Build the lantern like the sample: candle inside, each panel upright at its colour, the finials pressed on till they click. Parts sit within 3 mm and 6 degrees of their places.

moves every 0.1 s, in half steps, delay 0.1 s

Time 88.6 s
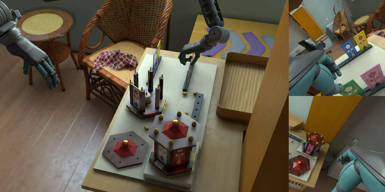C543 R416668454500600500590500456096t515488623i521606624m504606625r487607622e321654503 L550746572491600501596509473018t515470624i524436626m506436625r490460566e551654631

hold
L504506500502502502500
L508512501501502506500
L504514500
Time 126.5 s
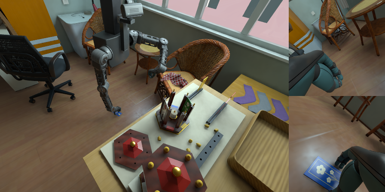C546 R433855508503600500554499584069t515504624i524588625m506587625r490540567e413719484 L532719534494600506567508426000t516459623i524449625m506451625r490458560e556653596

R501500497500500500500m500506501
R503500496503500501500t500502501i500501501
R503498496
hold
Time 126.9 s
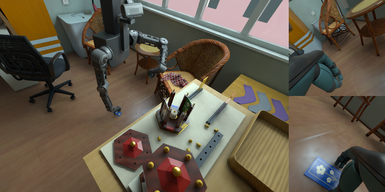C546 R434855508501600500554499584070t515504625i524590626m507589625r490540567e412719483 L532718535494600506567508426000t516459623i524449625m506451625r490458560e556653596

Ri500501500m499501501
Rt500508500i500497500m500494500r500500498
Rt501519499i499492500m500488499r500500497
Rt501528497i499487500m500484498r500500497
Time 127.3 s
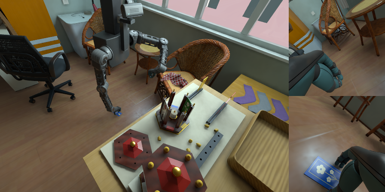C546 R433855508502600501554499584067t515506625i524588626m506588626r490540565e411719483 L532718535494600506567508426000t516459623i524449625m506451625r490458560e556653596

Rt501525497i499490499r500500497
Rt501517497i500491499m500492499r500500497
Rt500510498m500491499r500500497
Rr500500497
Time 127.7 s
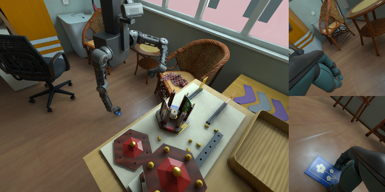C546 R433855507502600501554498584044t515519624i523577625m506580625r490540561e411719483 L532718535494600506567508426000t516459623i524449625m506451625r490458560e556652596

Rr500501497
Rr500501497
Rr500499501
Rm500494499
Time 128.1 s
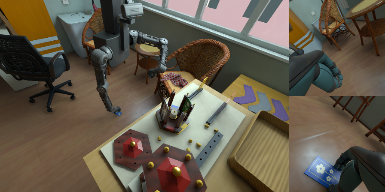C546 R434855508502600501554498584044t515518624i523577625m506579625r490541558e411719483 L532718535494600506567508426000t516459623i524449625m506451625r490458560e556653596

hold
Rr500499501
Rr500499501
Rr500499501
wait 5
R502498499
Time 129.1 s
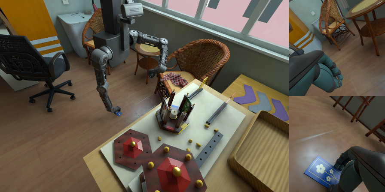C546 R434854508502600501554498584044t515518624i523577625m507579625r490539561e411719483 L532718535494600506567508426000t516459623i524449625m506451625r490458560e556652596

R502496499
R500494500
R500494500
R499492498
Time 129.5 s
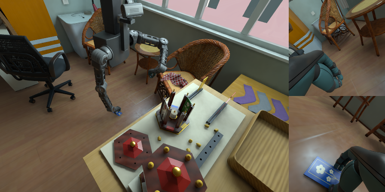C546 R434854508502600501554498584044t514519624i523577625m507579625r490539561e408718483 L532718535494600506567508426000t516459623i524449625m506451625r490458560e556653596

R501488497
R499484498
R499480498
R500476500
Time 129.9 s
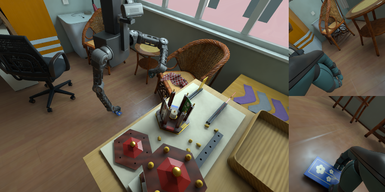C546 R434851507502600501554498584044t514519624i523577625m507579625r490539561e401717481 L532718535494600506567508426000t516459623i524449625m506451625r490458560e556652596

R500472500
R502468499
R501462497
R501462497
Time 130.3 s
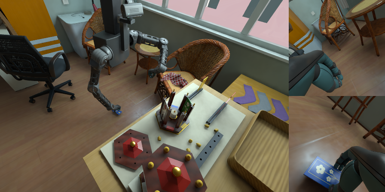C546 R434844508502600501554498584044t514519624i523577625m507579625r490539561e391714477 L532718535494600506567508426000t516459623i524449625m506451625r490458560e556653596

R500474500e478488473
hold
L501500502
hold
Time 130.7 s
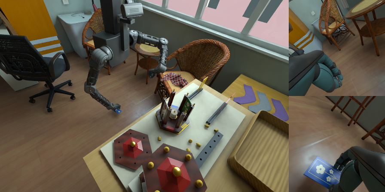C546 R433840507502600501555498584044t514519624i523577625m507579625r490539561e386711472 L532718535494600506567508426000t516459623i524449625m506451625r490458560e556652596

hold
hold
hold
R499500498
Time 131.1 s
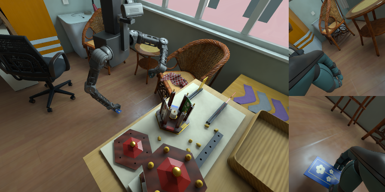C546 R434840508502600501554498584044t514519624i523577625m507579625r490539561e386711472 L532718535494600506567508426000t516459623i524449625m506451625r490458560e556652596

hold
hold
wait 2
R500498500 L500496500
R500492500e500492500 L500490500e500490500
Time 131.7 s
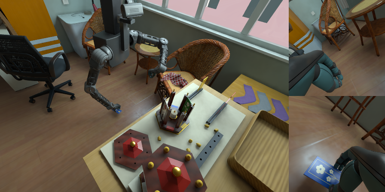C546 R434840507502600501555498584044t514519624i523577625m507579625r490539561e386711472 L532718535494600506567508426000t516459623i524449625m506451625r490458560e556652596

R500484500e501482502 L500484500e500482500
R500476500e501476502 L500478500e499476498
R500472500e501470502 L500472500e500472500
R500466500e501464502 L500466500e500466500
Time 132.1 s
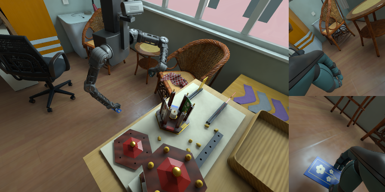C546 R434835508502600501555498584044t514519624i523577625m507579625r490539561e385708472 L532714535494600506567508426000t516459623i524449625m506451625r490458560e556649596

R500460500e500460500 L500460500e500460500
R502454499e496456496 L500454500e500458500
R500448500e491454491 L500450500e501456502
R500452500e493454495 L500452500e500456500
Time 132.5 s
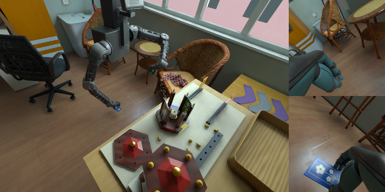C546 R434826507502600501555498584044t514519624i523577625m507579625r490539561e385700472 L532705535494600506567508426000t516459623i524449625m506451625r490458560e556641596

R498456501e496458497 L499456498e500458500
R500460500e499460498 L500460500e500460500
R500464500e503462501 L500464500e500462500
R500462500e503462501 L500464500e500462500
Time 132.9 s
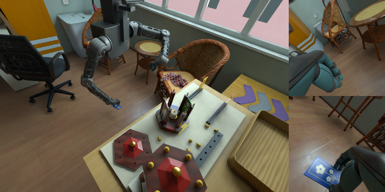C546 R434816508502600501554498584044t514519624i523577625m507579625r490539561e384690471 L532695535494600506567508426000t516459623i524449625m506451625r490458560e556631597

R500458500e500458500 L500460500e500460500
R500458500e498458501 L500456500e500458500
R500460500e501460502 L500460500e500460500
R500458500e500458500 L500460500e500460500
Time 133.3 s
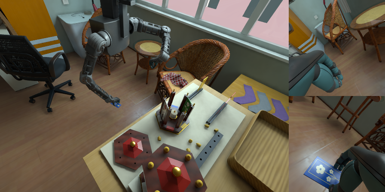C546 R434808507502600501555498584044t514519624i523577625m507579625r490539561e384681471 L532686535494600506567508426000t516459623i524449625m506451625r490458560e556623597

R500460500e501458502 L500460500e500458500
R500458500e499458498 L500458500e500458500
R500458500e499458498 L500458500e500458500
R500460500e501460502 L500460500e500460500
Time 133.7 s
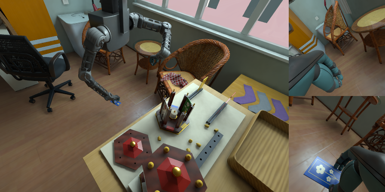C546 R434798508502600501555498584044t514519624i523577625m507579625r490539561e384672471 L532677535494600506567508426000t516459623i524449625m506451625r490458560e556614597

R500462500e501460502 L500462500e500460500
R500462500e500460500 L500460500e500460500
R500460500e500460500 L500460500e500460500
R500460500e500460500 L500460500e500460500
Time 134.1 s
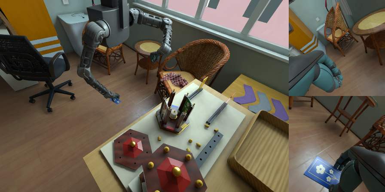C546 R434790507502600501555498584044t514519624i523577625m507579625r490539561e384664471 L532668535494600506567508426000t516459623i524449625m506451625r490458560e556605597

R500460500e500460500 L500462500e500462500
R500462500e500460500 L500462500e500462500
R500462500e500460500 L500462500e500460500
R500462500e500460500 L500460500e500460500
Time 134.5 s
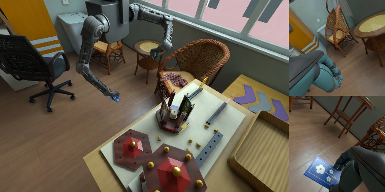C546 R434781507502600501555498584044t514519624i523577625m507579625r490539561e384655471 L532660535494600506567508426000t516459623i524449625m506451625r490458560e556596597

R500460500e500460500 L500460500e500462500
R500458500e499458498 L500460500e500460500
R500460500e500460500 L500460500e500460500
R500460500e500460500 L500458500e500460500
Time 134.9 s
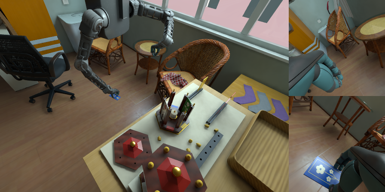C546 R434772508502600501554498584044t514519624i523577625m507579625r490539561e384646471 L532651535494600506567508426000t516459623i524449625m506451625r490458560e556587597

R500460500e501460502 L500460500e500460500
R500458500e499458498 L500458500e500458500
R500460500e501460502 L500462500e499460498
R500460500e500458500 L500460500e500460500
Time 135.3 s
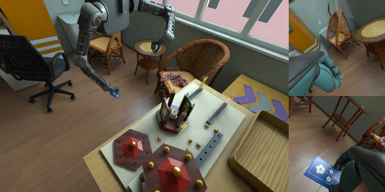C546 R434764508502600501554498584044t514519624i523577625m507579625r490539561e384637471 L532642535494600506567508426000t516459623i524449625m506451625r490458560e556579597

R500460500e501460502 L500460500e500460500
R500460500e500460500 L500460500e500458500
R500460500e500460500 L502460499e500460500
R500460500e500460500 L500460500e500460500
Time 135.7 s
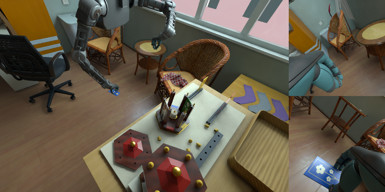C546 R433755508502600501555498584044t514519624i523577625m507579625r490539561e384628471 L532634535494600506567508426000t516459623i524449625m506451625r490458560e556570597

R500460500e500460500 L500460500e500460500
R500458500e499460498 L500458500e500460500
R500460500e500460500 L500460500e500460500
R500466500e504462504 L500466500e499462498
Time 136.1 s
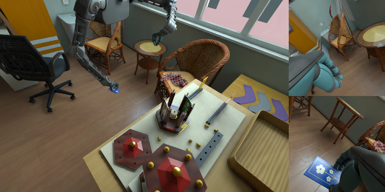C546 R434746507502600501554498584044t514519624i523577625m507579625r490539561e384620471 L532625535494600506567508426000t516459623i524449625m506451625r490458560e556561597

R500472500e510466511 L500472500e499464498
R501478502e508472507 L500478500e499472498
R500484500e504482503 L500484500e500482500
hold
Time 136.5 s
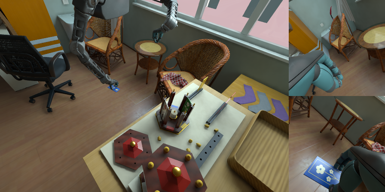C546 R434740508502600501554498584044t514519624i523577625m507579625r490539561e386612473 L532619535494600506567508426000t516459623i524449625m506451625r490458560e556553596

R499496498
L500498500
hold
hold
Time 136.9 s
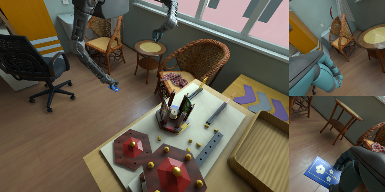C546 R434740507502600501555498584044t514519624i523577625m507579625r490539561e386612472 L532619535494600506567508426000t516459623i524449625m506451625r490458560e556553596

hold
R500496500 L500496500
R500488500e500488500 L500488500e500488500
R500476500e503474501 L500474500e500474500
R500462500e500462500 L500462500e500462500
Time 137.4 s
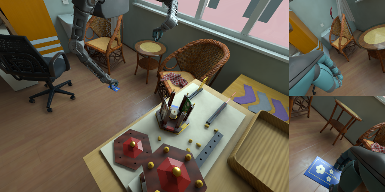C546 R433738507502600501555498584044t514519624i523577625m507579625r490539561e385611472 L532616535494600506567508426000t516459623i524449625m506451625r490458560e556552596

R501452502e493456495 L500452500e501456502
R500448500e491454491 L500450500e501456502
R498454501e496456496 L500454500e500458500
R500458500e500458500 L500460500e500460500
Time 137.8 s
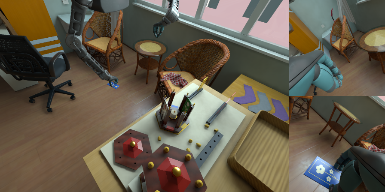C546 R434728507502600501554498584044t514519624i523577625m507579625r490539561e384601471 L532606535494600506567508426000t516459623i524449625m506451625r490458560e556543596

R500460500e501460502 L500460500e500458500
R500460500e501460502 L500460500e500458500
R500460500e501460502 L500460500e500460500
R500458500e499458498 L500458500e500460500
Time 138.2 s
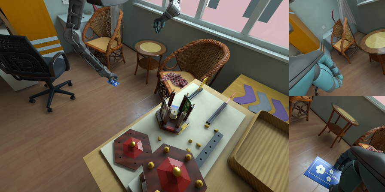C546 R434719507502600501555498584044t514519624i523577625m507579625r490539561e384592471 L532597535494600506567508426000t516459623i524449625m506451625r490458560e556534596

R500460500e500460500 L500460500e500460500
R500460500e500460500 L500460500e500460500
R500460500e500460500 L500460500e500460500
R500462500e501460502 L500462500e500460500
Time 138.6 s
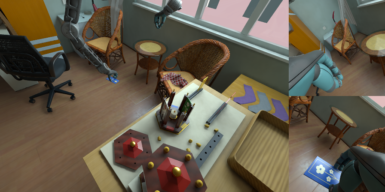C546 R434710508502600501555498584044t514519624i523577625m507579625r490539561e384584471 L532589535494600506567508426000t516459623i524449625m506451625r490458560e556525597

R500470500e508464507 L500470500e499464498
R501482502e512476510 L500482500e499474498
hold
hold
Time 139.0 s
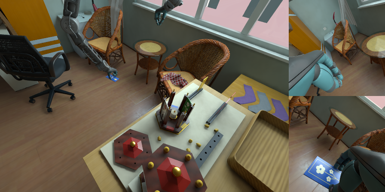C546 R434705508502600501554498584044t514519624i523577625m507579625r490539561e386576473 L532583535494600506567508426000t516459623i524449625m506451625r490458560e556517596

hold
R499498498
hold
B501500498
B505498492
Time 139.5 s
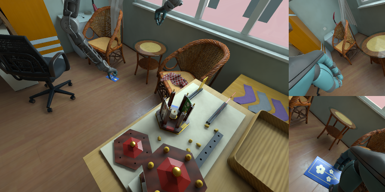C546 R434705507502600501554498584044t514519624i523577625m507579625r490539561e386576473 L532583535494600506567508426000t516459623i524449625m506451625r490458560e556517596

B511496484
B518494474
B524492464
B530490456
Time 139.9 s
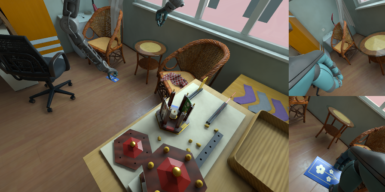C546 R435705505502600501558498581044t514519624i523577625m507579625r490539561e386576472 L535583527494600506563508423000t516459623i524449625m506451625r490458560e562517587

B537490448
B543490441
B549490435
B554492430
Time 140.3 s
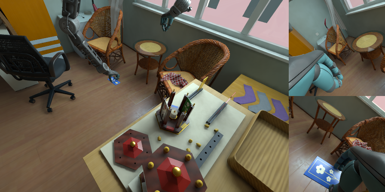C546 R441705494502600501570498571044t514519624i523577625m507579625r490539561e387576469 L543583501495600507551508414000t516459623i524449625m506451625r490458560e578517557

B558495426
B561498422
B563501420
B564505419
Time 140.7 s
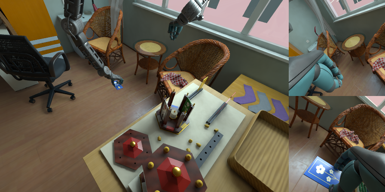C546 R451705479503600500584498554044t514519624i523577625m507579625r490539561e393576467 L552583463497600508531508405000t516459623i524449625m506451625r490458560e599517509

B563509419
B562512420
B559516423
B554519426
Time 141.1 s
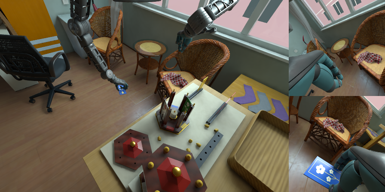C546 R463705464503600500595498532044t514519624i523577625m507579625r490539561e404576466 L557583424499600508507508401000t516459623i524449625m506451625r490458560e614517457

B549520430
B544520436
B538520442
B531519449
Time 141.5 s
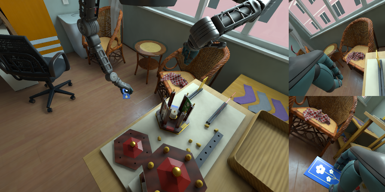C546 R475705452502600499599498511044t514519624i523577625m507579625r490539561e417576467 L558583393501600508485508401000t516459623i524449625m506451625r490458560e621517414

B525517457
B520514466
B515510475
B509507484
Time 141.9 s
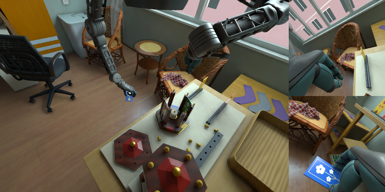C546 R482705446502600499600498498044t514519624i523577625m507579625r490539561e427576469 L557583376502600508472508404000t516459623i524449625m506451625r490458560e622517388

B503503493
hold
hold
hold
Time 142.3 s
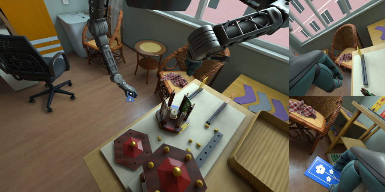C546 R483705445502600499600498495044t514519624i523577625m507579625r490539561e429576469 L556583373502600508469508405000t516459623i524449625m506451625r490458560e621517383

hold
hold
hold
R500484478506500499500
